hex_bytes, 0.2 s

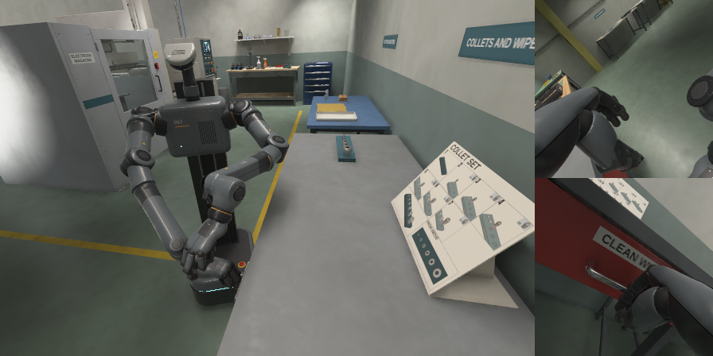R -144 718 569, 44 90 -8, 82 -43 -38, 0, tips 17 42 123, 24 54 124, 6 49 124, -13 41 61. L -206 523 474, -9 99 -8, 54 12 83, 50, tips 17 -13 123, 27 -80 125, 6 -80 125, -13 -40 67. Base. Camera 1430, -2 48 88, 100 5 0

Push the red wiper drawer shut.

7EB7637B48008008007357F963781A8209848218009BC8287FE7FC8388057F078C8008008003B47FF887800807777800800777800800800800800800803
